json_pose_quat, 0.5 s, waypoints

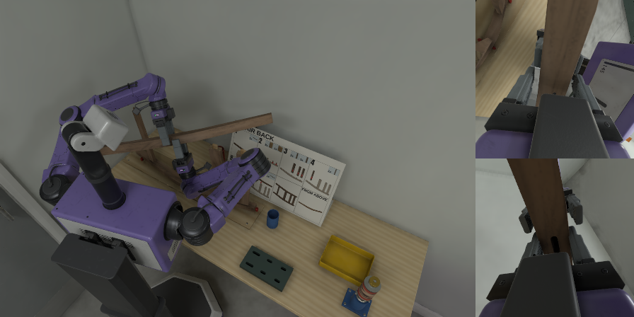R 405 -39 512, 40 31 86, -87 -18 47, 48. L 399 -4 516, -41 -30 -86, -86 -18 47, 70. Base. Camera -341 -524 1381, 62 20 -76, 28 -96 -3
{"right": {"position": [0.405, -0.039, 0.512], "rotation": [0.588, 0.069, 0.253, 0.765], "gripper": 0.048}, "left": {"position": [0.399, -0.004, 0.516], "rotation": [0.254, 0.765, -0.588, -0.071], "gripper": 0.070}, "base": [0.000, 0.000, 0.000]}

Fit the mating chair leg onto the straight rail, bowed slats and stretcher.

{"right": {"position": [0.404, -0.039, 0.514], "rotation": [0.588, 0.069, 0.249, 0.766], "gripper": 0.038}, "left": {"position": [0.398, -0.004, 0.516], "gripper": 0.038}}
